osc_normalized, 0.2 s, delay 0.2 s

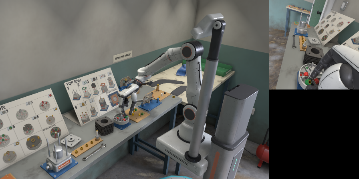R 438 195 84, -26 21 -94, 32 94 12, 9, tips 21 45 177, 22 89 178, 9 62 100, -14 58 89, -31 57 80. Base. Camera -522 1084 875, 64 -63 -43, -68 -73 5

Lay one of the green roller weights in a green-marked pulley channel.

[0.024, -0.051, -0.001, -0.090, -0.032, 0.114, 0.87, 0.000, 0.000, 0.000, 0.000, 0.000, 0.000, 0.005, -0.001, 0.008, 0.000, -0.001, 0.009, 0.001, 0.001, 0.006, 0.000, 0.000, 0.000]
